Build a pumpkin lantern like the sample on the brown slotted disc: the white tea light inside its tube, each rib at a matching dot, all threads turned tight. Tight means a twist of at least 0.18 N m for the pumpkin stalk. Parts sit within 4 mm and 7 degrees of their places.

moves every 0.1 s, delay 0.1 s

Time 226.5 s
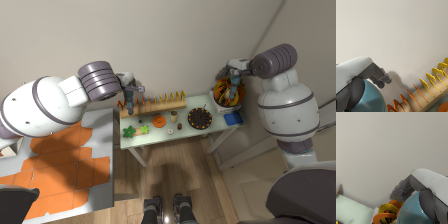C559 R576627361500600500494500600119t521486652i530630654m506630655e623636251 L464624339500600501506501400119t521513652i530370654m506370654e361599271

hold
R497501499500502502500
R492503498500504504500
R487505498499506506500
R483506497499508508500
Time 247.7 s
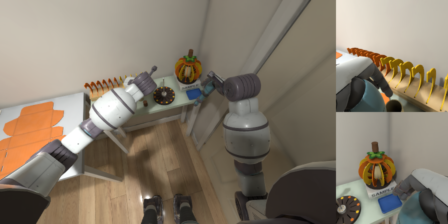C559 R545638355454588510541512590119t521486652i530630654m506630655e583656235 L459666385509594533593504464031t522478654i522406655m509446592e400633274

L500514500
L500509500
L500505500
L500502500
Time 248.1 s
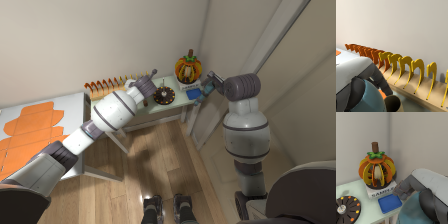C559 R545638356454588510541512590119t521486652i530630654m506630655e583656236 L458670385509594533593504464031t522478654i522406655m509446592e400634273

hold
Lt500495500i500504500
Lt500492500i501507500
hold
Lt500494500i501507500
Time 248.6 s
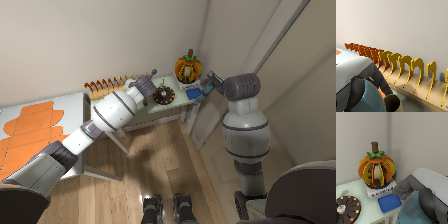C559 R545638356454588510541512590119t521486652i530630654m506630655e583656236 L459671385509594533593504464026t522474654i522410655m509446592e400634273

Lt500495500i501507500
Lt500497499i500504499
Lt500495498i500505498m500500497
L500498500m500501496
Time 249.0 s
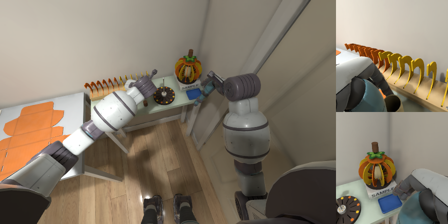C559 R545638356454588510541512590119t521486652i530630654m506630655e583656236 L458671385509594533593504464020t522471654i523414656m509446592e400634273

L500495500t500492499i501507499
L500491500m500500496
L500489500
L500489500m500500497
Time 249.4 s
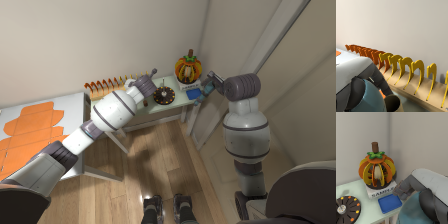C559 R545638356454588510541512590119t521486652i530630654m506630655e583656236 L458669385509594533593504463018t521469653i523415655m509447588e400633274

L500492500m500499497
L500495500
hold
hold
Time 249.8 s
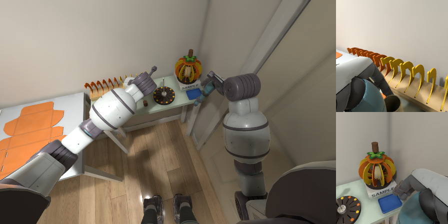C559 R545638356454588510541512590119t521486652i530630654m506630655e583656236 L459665385509594533593504464018t521469654i523415655m509446584e400633274

hold
L506488502500505500500e495494506
L512474504500511500500e491489510
L521459506500519501500e488483515
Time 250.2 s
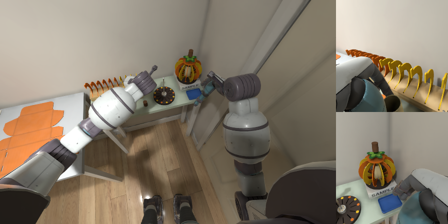C559 R545638355454588510541512590119t521486652i530630654m506630655e583656235 L460662385510594533591504459018t521469654i523415655m509445584e399632275

L528452507500524501500e487480517
L530445508500527500500e485476520
L530443508500528500500e486475521
L534446507500529500500e491476522
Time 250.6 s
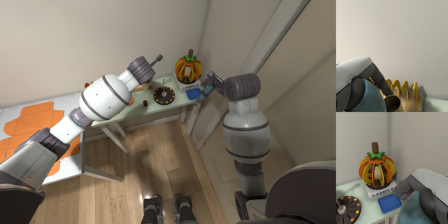C559 R545638356454588510541512590119t521486652i530630654m506630655e583656236 L472641388519594528572506431018t521469654i523415655m509445584e394624283

L540452507501528499500e498478524
L543462506501525499500e504482523
L541473505500522499500e508487520
L533486504500517499500e508492514
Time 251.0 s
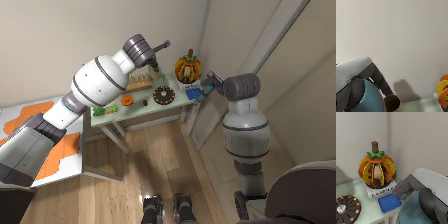C559 R545638356454588510541512590119t521486652i530630654m506630655e583656236 L489623390527594520542507409018t521469654i523415655m509445584e393615292

L524498503500512499500
L513512501500506499500
L504520501t502494499m500500499
L499533500
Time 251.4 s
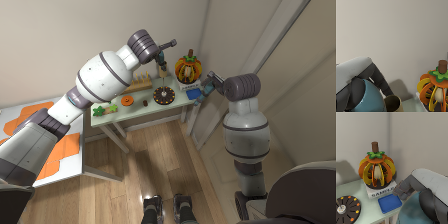C559 R545638356454588510541512590119t521486652i530630654m506630655e583656236 L497624391530594515528507404018t521469654i523415655m509445584e396613296

L499542500e497514484
L500546500e498514484
L500546500e499514484
L500544499e501514484
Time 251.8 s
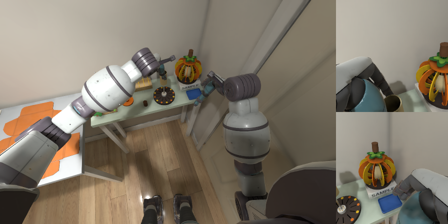C559 R546638355454588510541512590119t521486652i530630654m506630655e583656236 L497641391531594515528506404018t523469654i523415655m509445583e396618291

L500542499e502513485
L500533499e502510489
L500524500
L500514500
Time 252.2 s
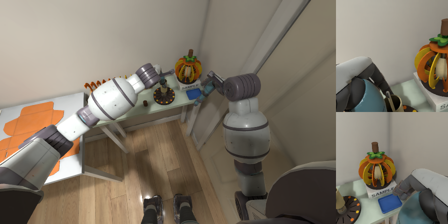C559 R546638356454588510541512590119t521486652i530630654m506630655e583656236 L497656391531594515528506404018t523469654i523415655m509445583e397624285

L500507500
L500502500
L500502500
hold
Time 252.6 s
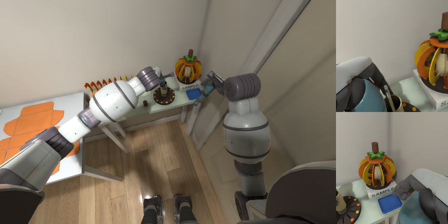C559 R545638356454588510541512590119t521486652i530630654m506630655e583656236 L497659391531594516528507404018t523469654i523415655m509445583e397625284

hold
L500500500
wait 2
L499501500t499494499
L499503500
L498505500
L499506500
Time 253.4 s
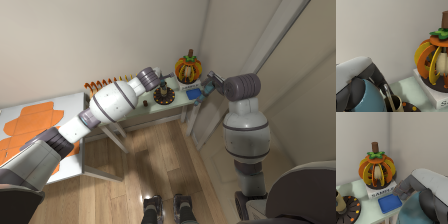C559 R545638356454588510541512590119t521486652i530630654m506630655e583656236 L497660391531594516528507404018t522469654i523415655m509445583e397625284

L499506500
L500506500
L500507500
L500507499
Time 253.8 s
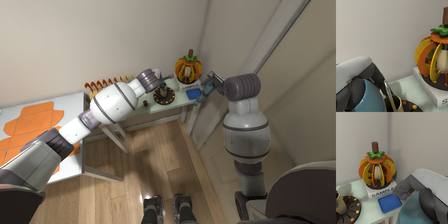C559 R545638356454588510541512590119t521486652i530630654m506630655e583656236 L496663391531594516528507404018t521469654i523415655m509445583e398626283

L500507499
L500505500
L500505500
hold
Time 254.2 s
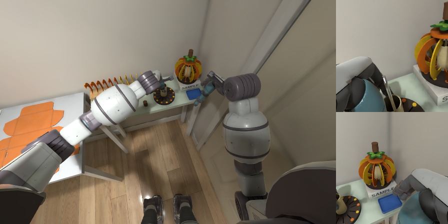C559 R545638356454588510541512590119t521486652i530630654m506630655e583656236 L496665390531594515528507404018t521469654i523415655m509445583e398627282

hold
hold
Lt501496499i500504499
Lt500499500i500501500
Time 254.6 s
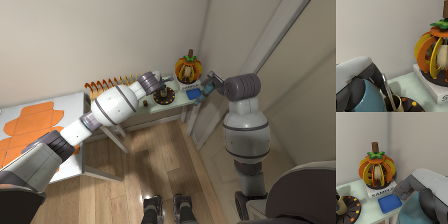C559 R545638356454588510541512590119t521486652i530630654m506630655e583656236 L496666390531594516528507404018t521469654i523415655m509445583e398627282

Lt500501500i500499500
hold
Lt500501500i500499500
Lt500501500i500499500
Lt500504500i499496500
Lt500507499i499493499m500500504
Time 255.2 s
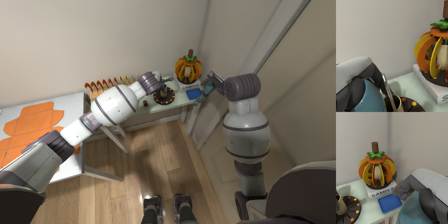C559 R545638356454588510541512590119t521486652i530630654m506630655e583656236 L496666390531594516528507404022t521471654i522413655m509445583e398627282

Lt500505500i499495500m500500507
Lm500500507
Lm500500506
L500499500i500501500
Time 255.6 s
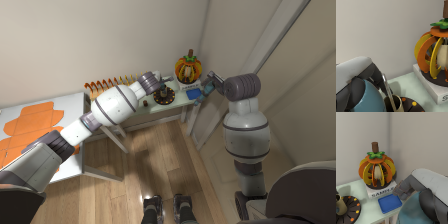C559 R545638356454588510541512590119t521486652i530630654m506630655e583656236 L496666390531594516528507404030t521477654i521407655m509446590e398627282

L500494500
L500482501e496493506
L498471501500503500500e490487510
L489463500500510503500e478477511
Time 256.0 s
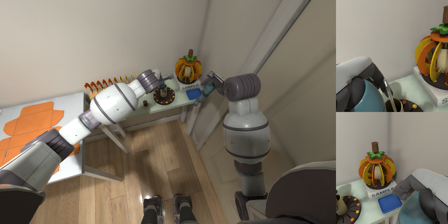C559 R545638356454588510541512590119t521486652i530630654m506630655e583656236 L496661391531594516528507404030t521477654i522408655m509446592e397626283

L476464500499517505500t500496500i500504500e465468508
L459469501500522506500t501493500i501507500e452459501
L445481501500525507500t500490500i501510500e445455492
L437491501501526507500t500489500i501511500e445454486
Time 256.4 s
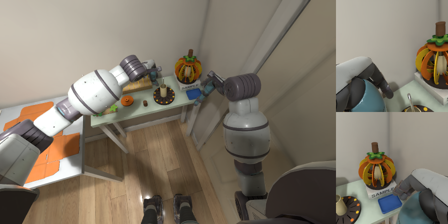C559 R545638356454588510541512590119t521486652i530630654m506630655e583656236 L484648390526596509503509400023t521473654i522412655m509446592e384614286

L436494503501526506500t500488500i502511500
L437497506502526506500t500490500i501506500
L438497508503526506500t500496500i501506500
L440497510503525505500t500499499i500502499
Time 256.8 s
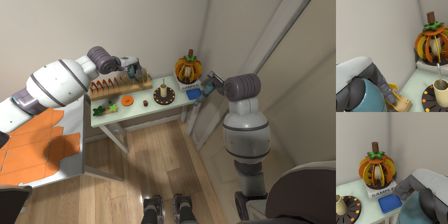C559 R546638356454588510541512590119t521486652i530630654m506630655e583656236 L458646392517598504465510407004t522460654i524424655m509446592e364596280

L441497510504525504500t500496499i500506499m500500499e479466494
L443498510504524504500t500498499i500502499m500500501
L443498509505523504500t500495499i500504499m500500498
L444502507505523504500i500503499m500500496
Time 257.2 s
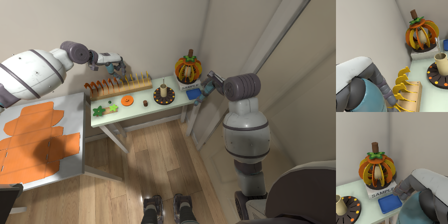C559 R546638356454588510541511590119t521486652i530630654m506630655e583656236 L434645396511599505435511425000t522457653i524428654m509446592e355583277

L442503507505524504500i500502500
L447505506505522503500i500501500m500500496
L455508505505519502500t499503501i499496501m500501500
L470512503503513502500t500503501m500500505
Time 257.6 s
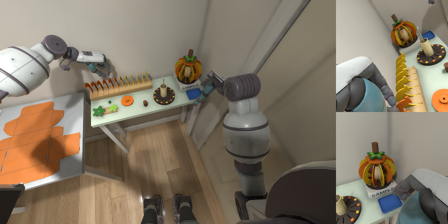C559 R546638356454588510541512590119t521486652i530630654m506630655e583656236 L412646399509599509414513451000t522454652i525431654m509445587e355583276

L484514502502508502500e504503506
L494511500501504501500m500500503
Lm499500501
L500500500
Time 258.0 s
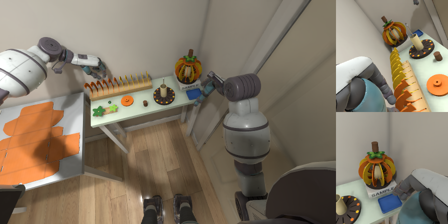C559 R545638355454588510541512590119t521486652i530630654m506630655e583656235 L405651399509599511409513461000t522457653i524427655m509446592e356585277

hold
hold
hold
L500502498500500501500
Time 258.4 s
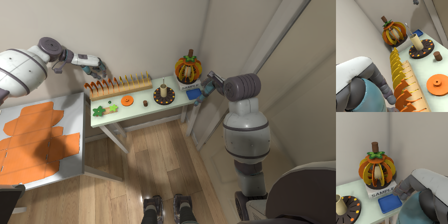C559 R546638355454588510541512590119t521486652i530630654m506630655e583656236 L405651399509599511409513461000t522457653i524427655m508446593e356585277

L500505496
L500507497
L500509499
L500511500
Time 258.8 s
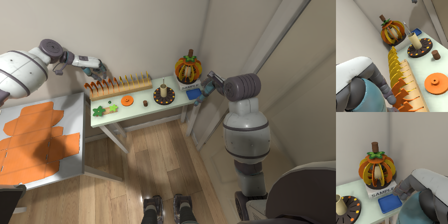C559 R546638355454588510541512590119t521486652i530630654m506630655e583656236 L405653398508599511409512461000t522457653i524427655m508446593e356585277

L500513500
L500510500
L500507500
hold
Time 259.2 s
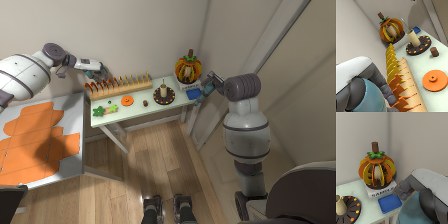C559 R546638355454588510541512590119t521486652i530630654m506630655e583656235 L405657398508599511409512461000t522457653i524427655m508446593e357587277

hold
hold
Lt500497500i500502500
Lt500495500i501504500
hold
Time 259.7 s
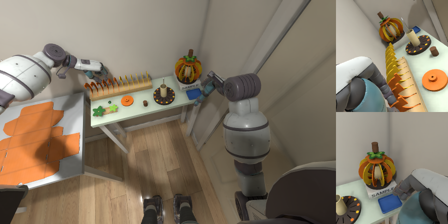C559 R546638355454588510541512590119t521486652i530630654m506630655e583656235 L405658398508599511409512461000t522456653i524427655m508446593e358588277

Lt500495500i501504500
Lt500496500i500504500
Lt500501500
Lt500496499i500503499
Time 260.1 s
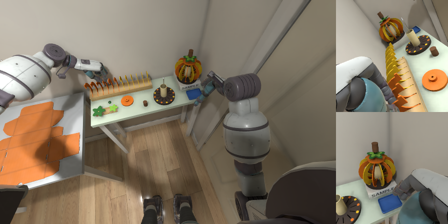C559 R546638355454588510541512590119t521486652i530630654m506630655e583656236 L405658398508599511409512461000t522452654i525431655m508446593e358587277

Lt501489496i502509496m501500497
Lt502482493i503514494m501501496
Li503515494
L500497500t501484494m500500496
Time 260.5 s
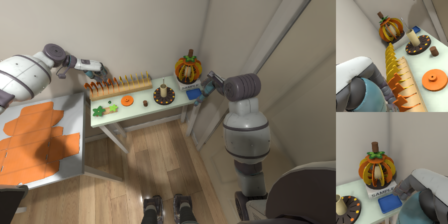C559 R546638355454588510541512590119t521486652i530630654m506630655e583656235 L405658398508599511409512461000t522450653i526432654m509446590e358587277

L500491500i502515494m500500496
L500484500m500500496
L500479500m500500496
L500480500
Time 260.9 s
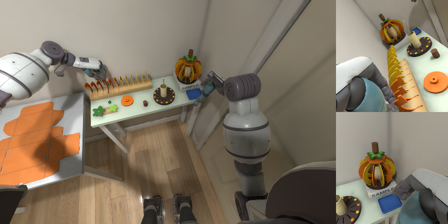C559 R545638355454588510541512590119t521486652i530630654m506630655e583656236 L405654398508599511409512461000t522450652i526433654m509446585e357586276

L500485501t502484494m500500496
L500492500
hold
Lm500499498
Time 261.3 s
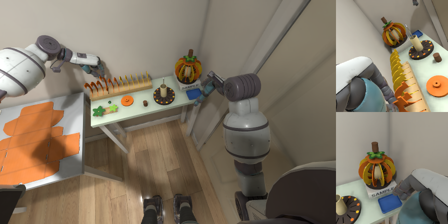C559 R545638355454588510541512590119t521486652i530630654m506630655e583656235 L405648398508599511409512461000t521450652i526433654m509446581e355584276

hold
hold
L503497487500501500500m500499499e492493490
L507495471500503500500
L516491457499505500500
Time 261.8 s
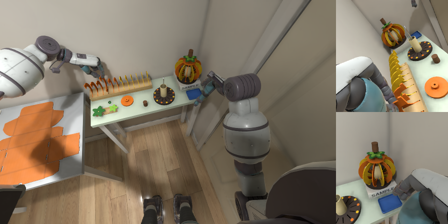C560 R545638355454588510541512590119t521486652i530630654m506630655e583656235 L406648395508599511408512461000t521450652i526433654m509445579e354583275

L528492451499506500500
L542491462499507499500
L554493479498507499500e502500504
L562497499498508499500e515508525
